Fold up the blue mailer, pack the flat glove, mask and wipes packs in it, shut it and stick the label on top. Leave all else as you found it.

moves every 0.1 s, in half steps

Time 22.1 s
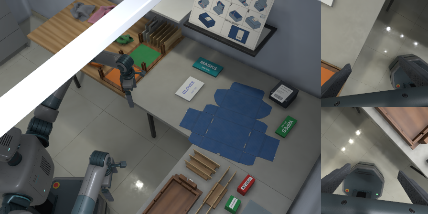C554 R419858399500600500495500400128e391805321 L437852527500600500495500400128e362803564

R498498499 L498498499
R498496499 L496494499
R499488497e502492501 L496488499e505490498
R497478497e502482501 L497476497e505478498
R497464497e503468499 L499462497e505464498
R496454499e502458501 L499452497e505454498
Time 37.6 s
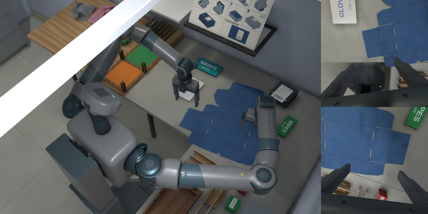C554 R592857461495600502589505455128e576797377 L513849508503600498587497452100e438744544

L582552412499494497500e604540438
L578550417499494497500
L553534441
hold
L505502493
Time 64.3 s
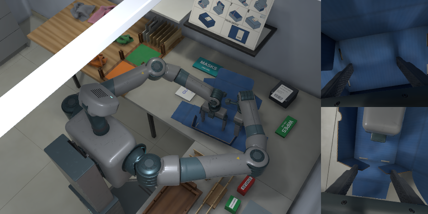C554 R581878485501600501553499585086e575807400 L547898504500600501584500446117e473796526

R500532506499498502500
R499542502497498503500
R497550501497498503460
R496552499495498502460
R498542499494500504484
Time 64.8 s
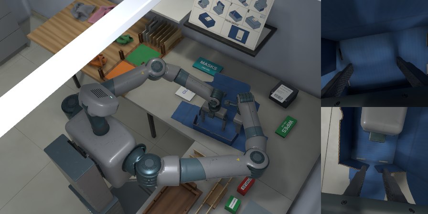C554 R581881486502600504552496585043e575808399 L547898504500600501584500446117e473796526

hold
R499530502497500503532
R499524502
R499524502 L496520499
R496532499 L497492501497498501500
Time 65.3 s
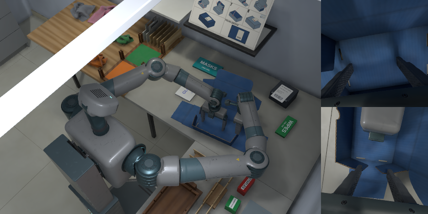C554 R581879486503600504552495585067e575808399 L547898504500600501584500446117e473797526

L496458505498496499479
L490420509
L484390513498498495469
L469392520496500494500
L455406527496500494494e446422556
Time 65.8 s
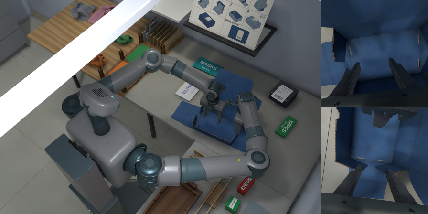C554 R581879486503600504552495585067e576808399 L545883506503600499585497448076e468785532

Re498506516 L434432541e434434564
L418458549496500499500e425446569
L402482558e416464577
L393496563e412472575
L393506565e410478570
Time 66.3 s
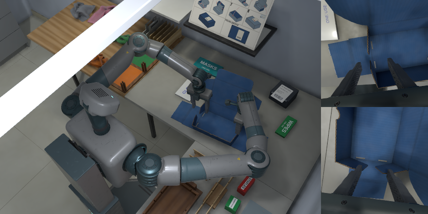C554 R581879486503600504552495585067e576806399 L527873517505600498585494448070e451773548

L393516563
L401534560
L407554556
L416572551
L422580545e449536538
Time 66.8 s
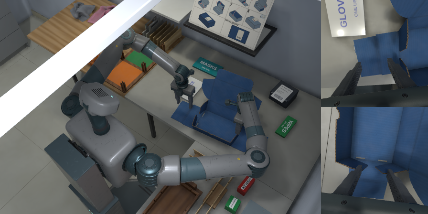C554 R581879486503600504552495585067e576806399 L506881530505600497585495448070e434774561

L447560531
hold
hold
hold
hold
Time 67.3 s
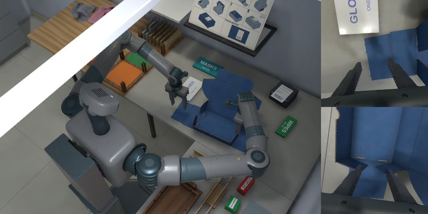C554 R581879486503600504553495585067e576807399 L499889534504600497585495448070e430777564

hold
hold
L504502501
hold
L504502501
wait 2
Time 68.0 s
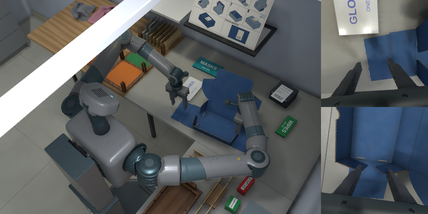C554 R581879486503600504553495585067e576807399 L500889534504600497585495448070e430777564

hold
R494538498489500506500
R494544498486500509480
hold
hold
R497534501
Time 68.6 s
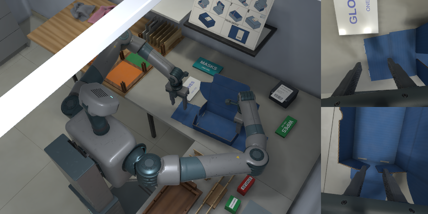C554 R581880485500600500553500585044e575807401 L500889534504600497585495448070e430778564

R497534501494500504500
hold
R499534502
hold
hold
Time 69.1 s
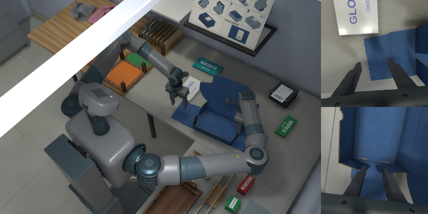C554 R581881485499600499553502585044e575807402 L500889534504600497585495448070e430778564

L502526501
L504548500
L508560497500500500500
L513550494
L516532493
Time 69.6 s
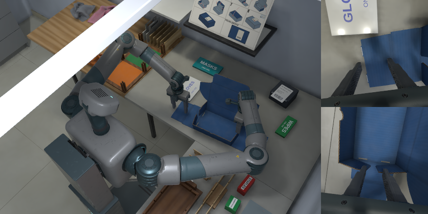C554 R581881485499600498553502585043e575807402 L501898533504600497585495448070e433784564

L516514491
L516504493
L516502491
hold
L508500497
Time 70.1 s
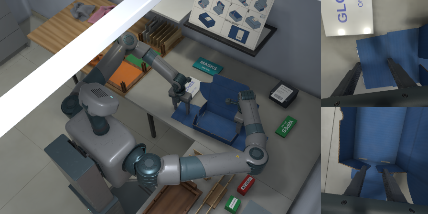C554 R581881485499600498553502585044e575807402 L503899532503600498585496448071e436785562

L508488497e501488498
L510474495
L516458493
R497534501 L520450488
L528448483
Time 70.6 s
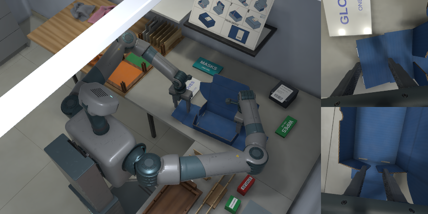C554 R581881486499600498553502585044e575807403 L504892531503600498585496448072e436781561

L533452481
L539460479
L542468476498500495507
L541484477498500495500e521494485
L536500480498502495490
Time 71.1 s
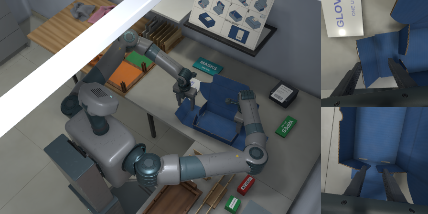C554 R581881486499600498553502585044e575807403 L510883528502600499586498448071e440776558

L525526486
L516552491496502494469
L508576497498502495500
L510600495497502497461
R510508502499500502500 L507498505499500502511e497496501 B500500500
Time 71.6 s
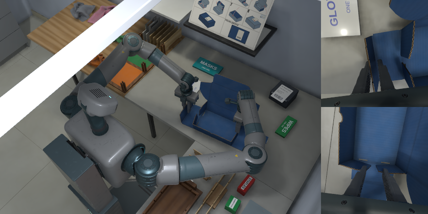C554 R580880486499600498553502585043e575807403 L511893527499600500585501447016e445781556

hold
hold
hold
hold
hold
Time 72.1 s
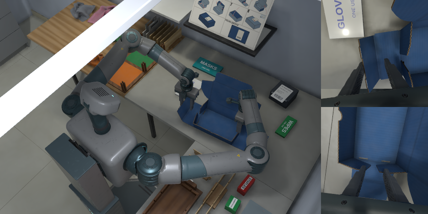C554 R582880486499600498553502585047e575806403 L510884528498600501586502448053e442776556

hold
hold
R494512500 L509508495497500492500
R491518501 L516518493492500486495
R490522503 L513534494492500486500
R491526501 L505544498497500492486
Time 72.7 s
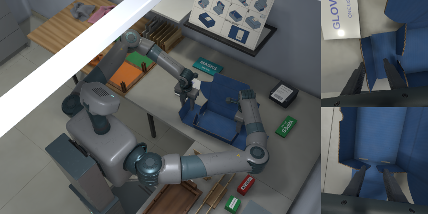C554 R581880487499600499553502585046e575806403 L512886528504600498585496448048e441778558

R491526501 L495550502500500500500
L489552506502500505482
L489544506503500508500
L491532505504500506500
hold
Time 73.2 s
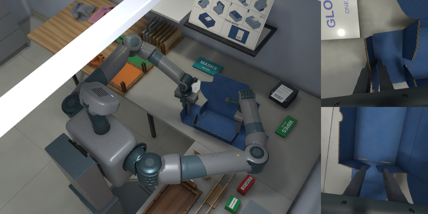C554 R581880487500600499553501585045e575807403 L511896528501600499585498448016e443785558

hold
L500502500
L500500500500500500484
hold
hold
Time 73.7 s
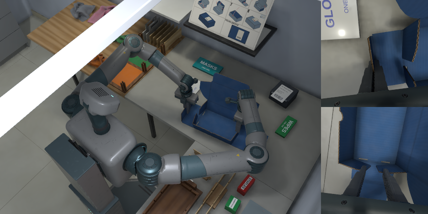C554 R581880487500600499553501585045e575807403 L511896528501600500585499448002e443785557

hold
L497498503
L497486501e504486495
L500468500
L509450495
L517438490501500503500
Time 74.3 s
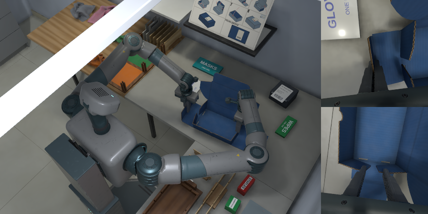C554 R581880487500600499553501585045e575807403 L512892528501600500585499448002e443782557

L528434483501500503500
L540436475501500503500
L550446470503500503500
L556456468503500503500
L553470469e547492458
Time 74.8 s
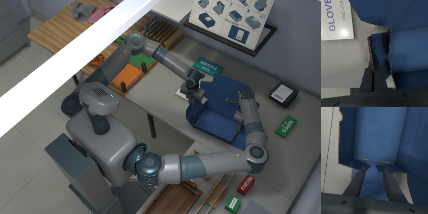C554 R581880487500600499553501585045e575807403 L519880523498600501585503448002e449776551

L547480473
L534488479
L526494484
L516498491
L509500495501500498530
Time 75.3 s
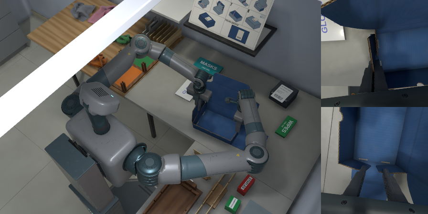C554 R580880487499600499553501585045e575807403 L527877519497600502585503448002e455776545

L505500498
L503500499
hold
L497492503499500497503
L483460510
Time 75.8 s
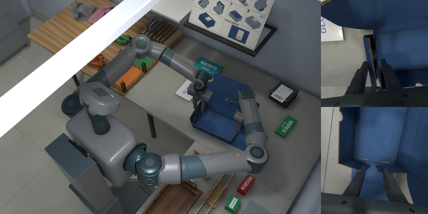C554 R581880487499600499553501585045e575807403 L527877518498600502585503448036e456776545

L466426521498500495504
L446408534497500490500e422434546
L430414546497500486503e397436558
L417440558497500481500e379450566
L408470565497498480504
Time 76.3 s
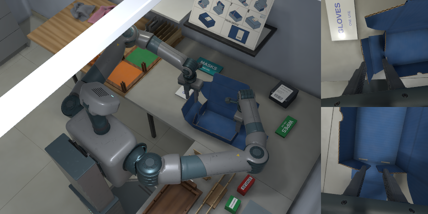C554 R581880487499600499553501585045e575807403 L516861526506600500585495448043e438763555

L408508571500498478500
L416536572500498478503
L431564572502498479500e394542557
L446578567501498481500e415552546
L467562545501500487500e448540529
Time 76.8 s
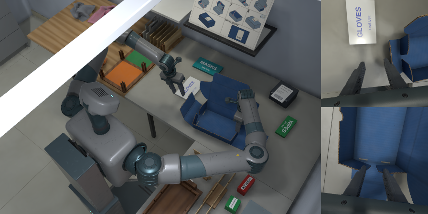C554 R581880487500600499553501585045e575807403 L500868542523597501584481449050e412767569

L483534521500500494500
L496508505
hold
hold
L519544495501498496500
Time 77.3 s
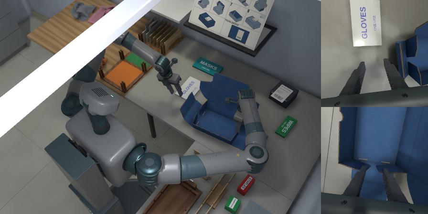C554 R581880487500600499553501585045e575807403 L497873544526597501583478449050e409770571

L537586487502498490500
L560614474500498489500e571582494
L574602465500500489500
L570562465
L555522470500500494500
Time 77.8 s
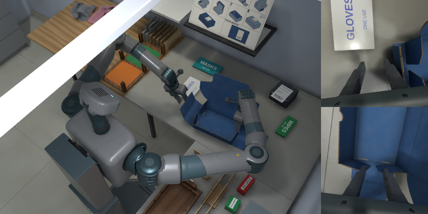C554 R581880487500600499553501585045e575807403 L509892539531595501582473450050e422783569

L545486479501498492500
L540470479501498487500
L545466479500498485500
L547470480500498485500e513498494
L552476477499498487500e521502491
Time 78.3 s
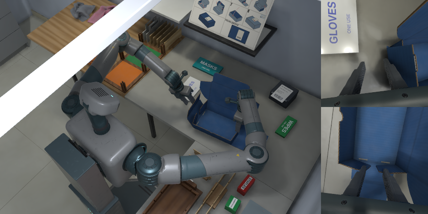C554 R581880487500600499553501585045e575807403 L519887534539592502580467451050e426784567

R497526497500500500500 L551478479499496487500e521504491
R497532497505500498500 L542468486502496484500e508502497
R497536497509498495482 L529456496505494483500e498492499
R494536498508498497500 L528454500508494484500
L531464497509492488500
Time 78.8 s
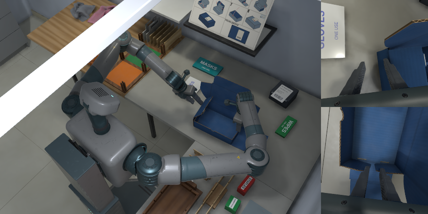C554 R581882487503600503552496585024e575808400 L527880532549587505578459453049e428783566

L539480494507494492500
R493520497 L542496491
L543512489
L543526485500502500500
L538534485
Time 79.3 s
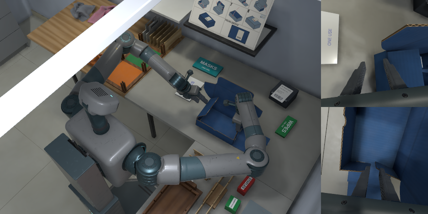C554 R580882487503600504552495585025e575808400 L534879532551585510578458454048e434784563

L534532485502502501500
L529524486512498507500e557504464
L524516482525496514500
L518512481536494517500
L510518485542492519497
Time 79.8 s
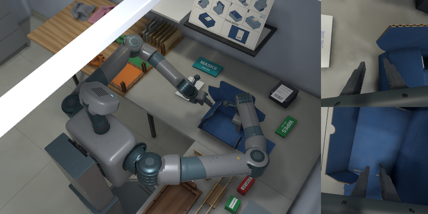C554 R580884487503600504552495585027e575808400 L540882529546586521581468451049e446784555

L506522491545494516500
L500518496544494515500
L494518498539496511500e568504430
L492518499531498508495
L491520501528500505500
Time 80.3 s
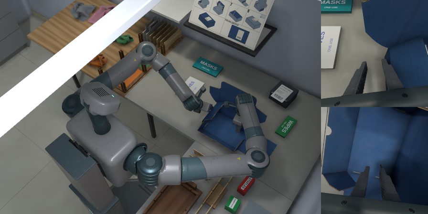C554 R581884487503600504552495585027e575809399 L541886528537580548585491449039e462783540

L491526501526500504497e531544469
L490538503533498498500e527578476
Re499502508 L489542506536498491500e519602484
L490536505528498489500e511584489
L492520503516500493500e504552495
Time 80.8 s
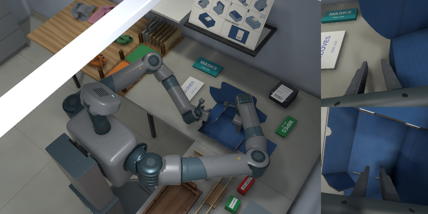C554 R581884487502600504552496585027e575808400 L540893529539566564586499448035e466797535

L493506502e501528498
L490504503506502502481e496522505
L488502504
L487500506506502500481
L486500508
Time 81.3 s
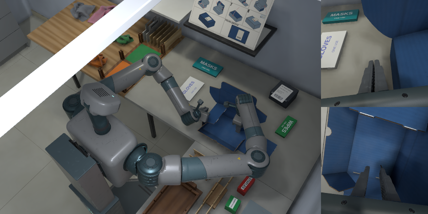C554 R581884487503600504552495585027e575809400 L539893529540565564586499449000e465800537

L486498508
hold
L491500505504500501500
hold
hold
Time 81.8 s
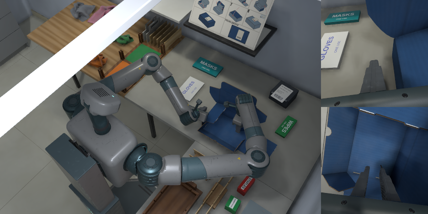C554 R580884487502600504552496585027e575809400 L538892530540564565586499448000e464800538

hold
R488476493
R481448482498502499540
R487432463497512503540
R500436446493522506540
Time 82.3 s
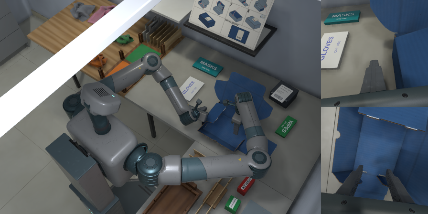C554 R579877483502600502555497583068e576806397 L538892530540565565586499448000e464800538

R518460445491520505534
R529478453494512504540
R534494462495504502527
R533498466
R521500474497500501500
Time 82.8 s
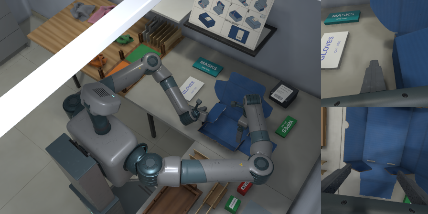C554 R585873473499600499561502579123e576803390 L538892530540565565586499448000e464800538

R510498487
hold
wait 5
R496496499
hold
hold
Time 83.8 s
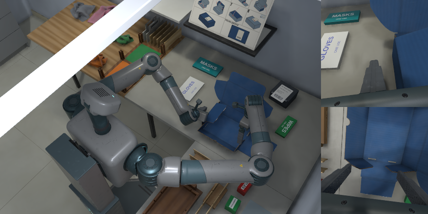C554 R586873472499600498561502579123e576803389 L538892530540565565586499448000e464800538

hold
R510498513490500509500
R521496523478500517500
R527496534470500522500
R525496536470500522500
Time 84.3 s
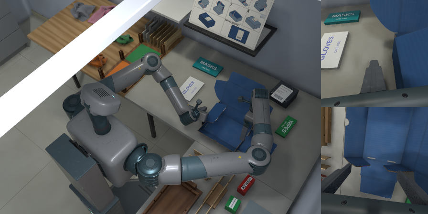C554 R590873476489598486560518578123e576803400 L538892530540565565586499448000e464800538

R512510520479500515500e485502593
R499522502
R494522493
R493512491500500500505
R487510484497500501500
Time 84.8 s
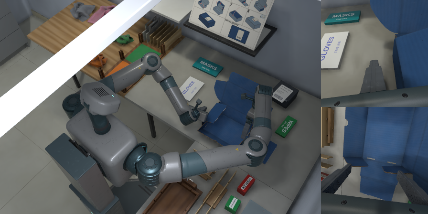C554 R590875477484597480559525576127e574804410 L538892530540564565586499448000e464799538

R480514475
R476522469
R476526469497500501500 L495500502502500501510
R483530478504500495500 L483496510502500501508
R491530490513500488500 L470492521
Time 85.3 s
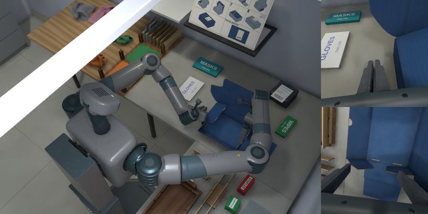C554 R587877473487598484560521577126e575805403 L536892531540565565586499448006e464799538

R495530496517500485500 L460488530504500501506
R494528498515500489500 L457486533499502502514
R494522498509502495500e501512481 L457482528487506501500e449466553
R496518499e500504500 L456478525471512502508
R505516510 L453476520462516504500
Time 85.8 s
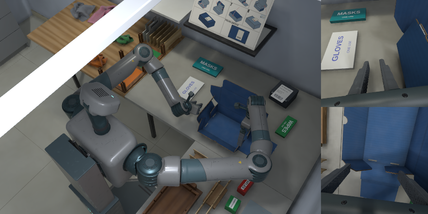C554 R587879472494600493561509578128e576806394 L527888537542571557583495445028e455794549

R512516520501500498491 L455472517457518505507
R516520524503500497500 L458474514455516504500
R516524524504500495482 L465476512454516503505
R515530521509500493500 L477482508454516503500
R512532520512500492487 L489486506454514503505
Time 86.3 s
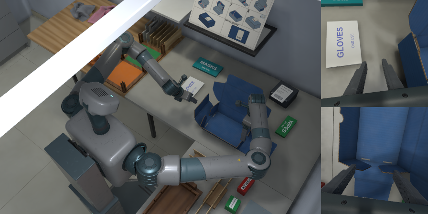C554 R590879477498600497562504578088e576805396 L520884539544586525576478439045e431785565

R508538512509500495500 L500492504455514504500e438484527
R502536505505500498493 L505492504455512504505e451488520
R500538500500500500500 L509494506455512504500
L509494504458512503500
L507496503470508501500
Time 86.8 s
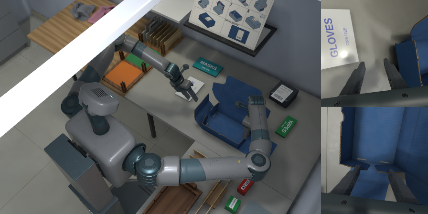C554 R591880479500600501562499578074e576806395 L520882540542590492572461442050e420784570

hold
hold
R497534497 L503500499
hold
L507498498
L528492483499500497500
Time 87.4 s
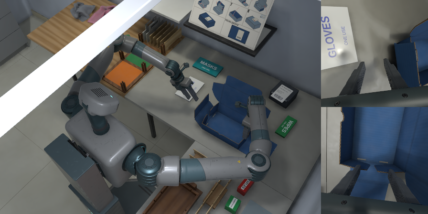C554 R591880479501600501562499578074e576806395 L521882540542590488571459443050e419786571

R495536496494498504500 L552486467499498497500e549496480
R494536493493498506500 L566482459501496496500e560490474
R494538493493498506491 L566480464506494496500e561482470
L561480470509494493500e554482472
L560484474512494492500e552484471
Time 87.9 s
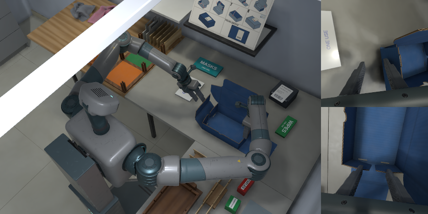C554 R591881478499600499562501579062e576807396 L533878533545589491572458444050e429784566

L558488473513494490500e552492471
L558496473513492490500e553498469
L556500477510492491500e550506470
L552504482509494493500e548506470
L537504489e531508480
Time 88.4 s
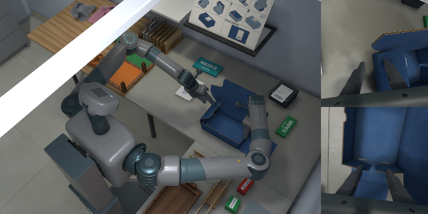C554 R591881478499600499562502579062e576807396 L545877528551586501572458444050e440783559

L519504495503498497500
hold
hold
hold
L512504498
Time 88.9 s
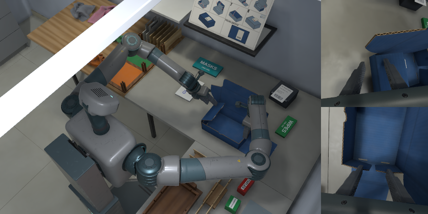C554 R591881478499600499562502579062e576807396 L547877527553585502571457444050e442784558

L521508495
L531516493
L533524494
L531530493
L527532491504500501500
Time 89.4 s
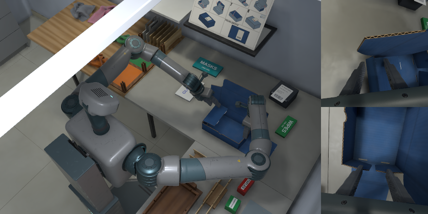C554 R591881478499600499562502579062e576807396 L552880525553585502571457444050e446787555

L526528489515498506500
L522520487529494514500e570486437
L515516489539492515500e579476424
L510510491544490513496e577474419
L503514497546492509500
